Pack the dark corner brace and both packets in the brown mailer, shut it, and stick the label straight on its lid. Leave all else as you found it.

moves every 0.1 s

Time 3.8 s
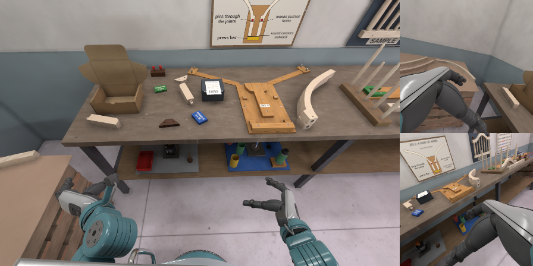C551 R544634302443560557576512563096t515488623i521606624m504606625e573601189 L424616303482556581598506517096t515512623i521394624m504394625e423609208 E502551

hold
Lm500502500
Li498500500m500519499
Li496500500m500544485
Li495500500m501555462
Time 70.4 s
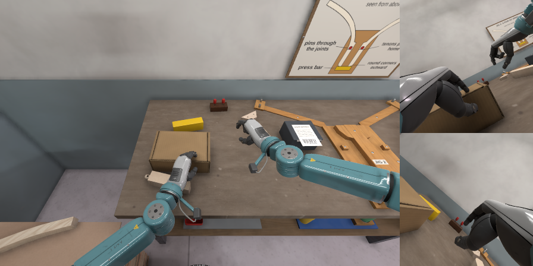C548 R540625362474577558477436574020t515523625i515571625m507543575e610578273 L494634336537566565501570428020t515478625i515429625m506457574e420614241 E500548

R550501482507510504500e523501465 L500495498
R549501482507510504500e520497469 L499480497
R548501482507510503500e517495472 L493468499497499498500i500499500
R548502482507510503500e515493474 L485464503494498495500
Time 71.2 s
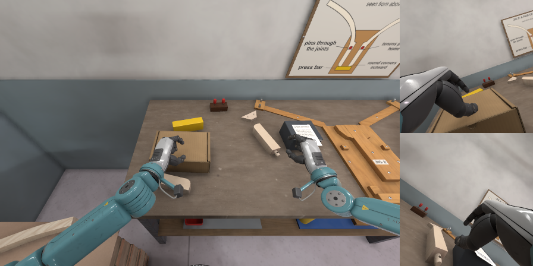C548 R582625348487561579505421561020t515523625i515571625m507543575e625574250 L482619340545572553513553416020t515477625i515429626m506457574e407608249 E500548

R549501482507510503500 L466492520485497488500
R547502484507510503500 L466492520485497488500
R542508491506509503500 L467492519485497489500
R534513499505507503500 L467492519485497489500
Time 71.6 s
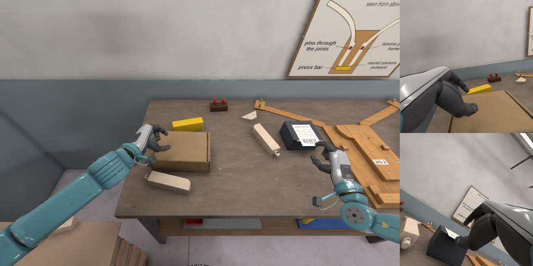C548 R603626342495552585517416552020t515523625i515571625m507543575e627572245 L468616348555574539524530408020t515477625i515429625m506457574e395599256 E500548

R519516507 L467492519484497488500e475471516
R506515512501502500500 L468493519485497489500e477471515
R500509509 L472494517487497490500
L478495512490498492500
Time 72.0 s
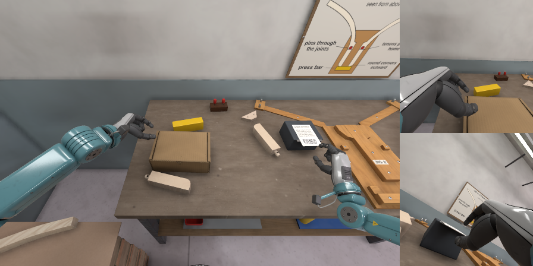C548 R608632345498549587520415549020t515523625i515571625m507543575e623577247 L455612355566571526531506405020t515477625i515429625m506457574e386588262 E500548

L488496506495499496500
R500500500 L496499502
hold
hold
hold
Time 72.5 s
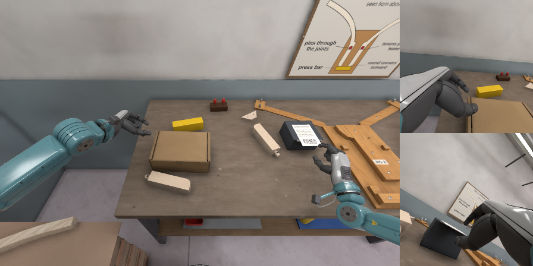C548 R607632345498550587520415549020t515523625i515571625m507543575e623577247 L452611357568570524532500405020t515477625i515429625m506457574e385585263 E500548

hold
L501500499
hold
L501500500
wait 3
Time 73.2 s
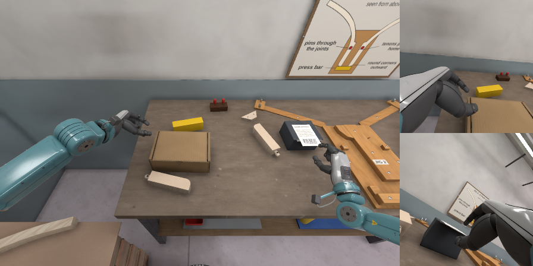C548 R607632345498550587520415549020t515523625i515571625m507543575e623577247 L452612357568570524532500405020t515477625i515429625m506457574e385586263 E500548

R500501509 Lt500495500i500504500
R499502518
R499502520 Lt500495500i500504500
R499501518 Lt500495500i500505500
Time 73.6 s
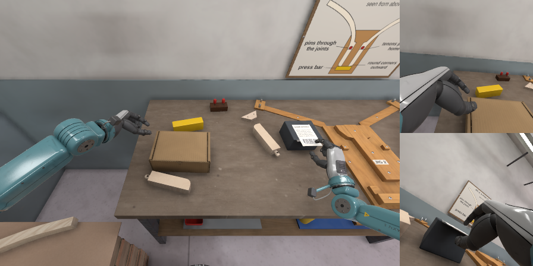C548 R607632352498550587519415549020t515523625i515571625m507543575e621580250 L452612357568570524532500405013t516472625i516433625m506457574e385586263 E500548

R499500516e495502512
R500500514e496501511 Lt499500500i500501500
R500500509e497501506 Lt500492498i501508498m500500499
Re499501501 Lt500499500i500502500m499500500
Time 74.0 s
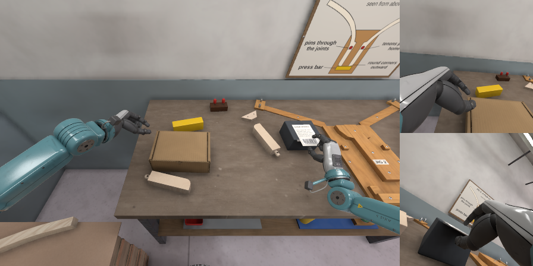C548 R607632357498550587520415549020t515523625i515571625m507543575e619581254 L452611357568570524532500405004t515467624i516439625m506457574e385586263 E500548

Lt500494498i500506498m500500499
Lt501488496i501511496m500500497
R500500500 L500500500t500502501i500498501m500500501
Li499494502m500500501
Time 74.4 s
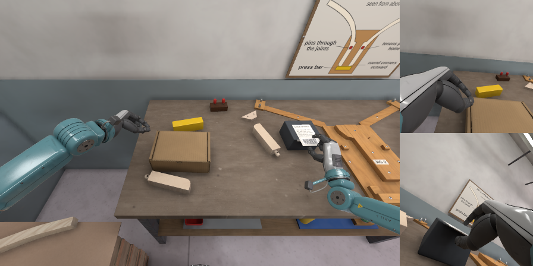C548 R607632357498550587520415549020t515523625i515571625m507543575e619581254 L452611357568570524532500405000t516463623i516442624m506457573e385585263 E500548

Rt500506500i500496500
hold
Rt500506500i500496500
Rt500505500i500496500
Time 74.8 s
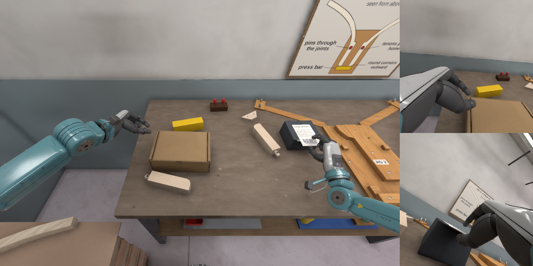C548 R607632357498550587520415549011t516529625i515567625m507543574e619581254 L452611357568570524532500405006t515468625i516438625m506457574e385585263 E500548

Rt500504500i500496500
Rt499504500i500496500
Rt499505500i500496500
Ri500496500
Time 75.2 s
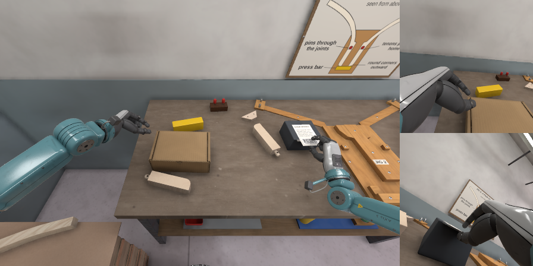C548 R607632357498550587520415549004t515534625i515562625m507543575e619581254 L452611357568570524532500405006t515468625i516438625m506457574e385585263 E500548

Rt500505500i500496500
Rt500505500i500496500
Rt500505500i500496500
Rt500505500i500495500
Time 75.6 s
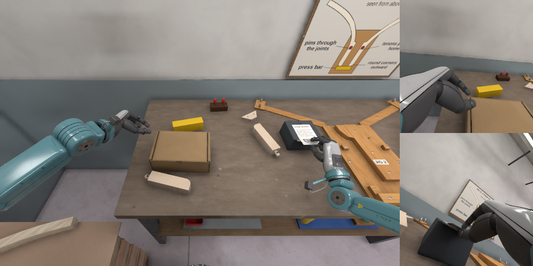C548 R607632357498550587520415549000t515540625i516557625m507543575e619581254 L452611357568570524532500405006t515468625i516438625m506457574e385585263 E500548

Rt500504500i500495500
Ri501495500
Rt501504498i501496498
Rt501512495i502489495m500500497
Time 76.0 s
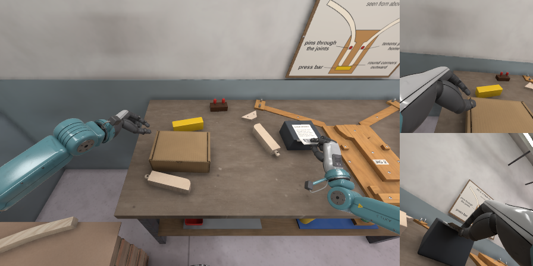C548 R607632357498550587520415549000t515541625i516555626m507543574e619581254 L452611357568570524532500405006t515468625i516438625m506457574e385585263 E500548

R500499498t502519492i503483492
R500498494t502519492i503481492m500500497
R500495488m500500497
R500492483i502481491m500500497
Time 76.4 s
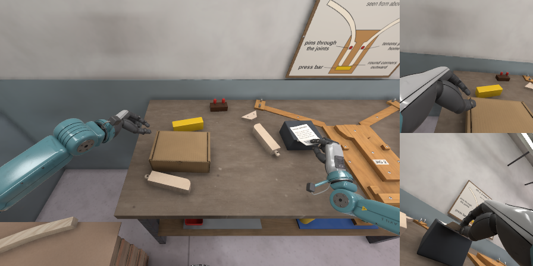C548 R607630353498550587520415549000t515546623i523553625m507543570e621579253 L452611357568570524532500405006t515468625i516438625m506457574e385585263 E500548

R501487482m500500497
R501482481t504511496i498485493m500500497
R501473483t509510496i503485494m500500497
R500466487m500500497
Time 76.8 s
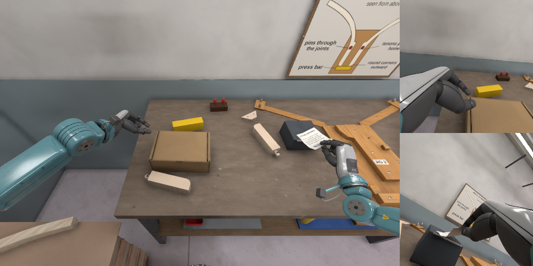C548 R607621346498550587520415549000t511546622i517553625m507543566e626571247 L452611357568569524532500405006t515468625i516438625m506457574e385585263 E500548

R498460492t510511496m500500497
R494459495t509506498i501491496
R482466498500500500500t508503499i500493497m500501498
R465480500t508504499
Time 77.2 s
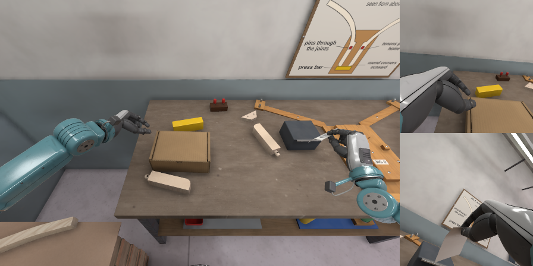C548 R602606344499550586520415549000t512545623i517553625m507544563e631561243 L452611357568570524532500405006t515468625i516438625m506457574e385585263 E500548

R453490502500501500500m500501499
R448496502
R447498502500501500500e485528518
R448498502501502500500e482530520
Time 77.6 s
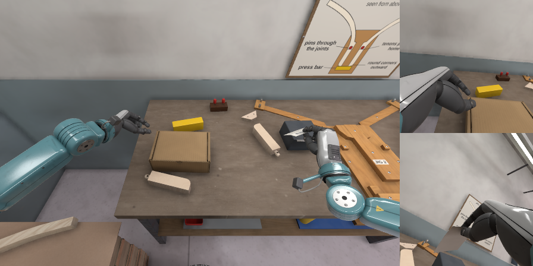C548 R580604345500550587521415549000t512545623i517553625m507545563e627570248 L452611357568570524532500405006t515468625i516438625m506457574e385586263 E500548

R448498502e478532520
R448499502500501500500e475533520
R449499502e471532520
R450499502500501500500e468531520
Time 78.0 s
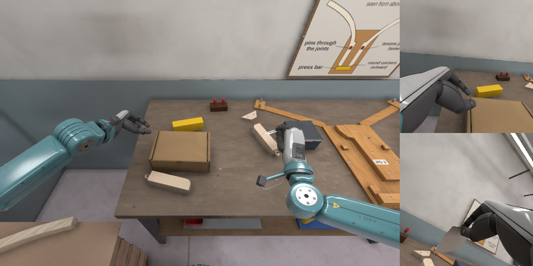C548 R558604346502550587522415548000t512545623i517553625m507545563e616584256 L452612357568570524532500405006t515468625i516438625m506457574e385586263 E500548

R451499502e465529520
R452500502e463526519
R453500502500500500500e462522517
R455500502500501500500e461519516
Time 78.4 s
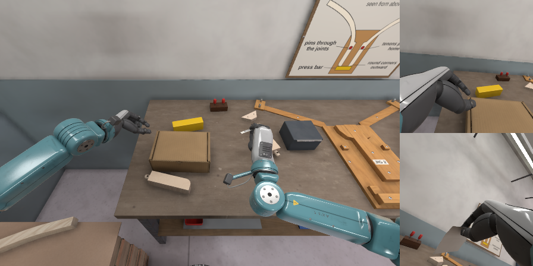C548 R538604346503550587522415548000t512545623i517553625m507545563e601595264 L452611357568570524532500405006t515468625i516438625m506457574e385586263 E500548

R456501501e461517514
R457501501e462515513
R458502502e462512511
R458502502e462509510
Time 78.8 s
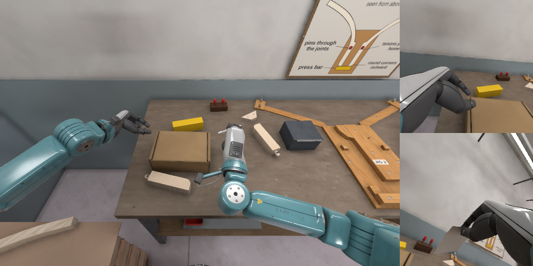C548 R519604347504550587522415548000t512545623i517553625m507545563e584602270 L452612357568570524532500405006t515468625i516438625m506457574e385586263 E500548

R458501501e461507509
R458502501e461506508
R459502502e461504507
R459502502e460501506
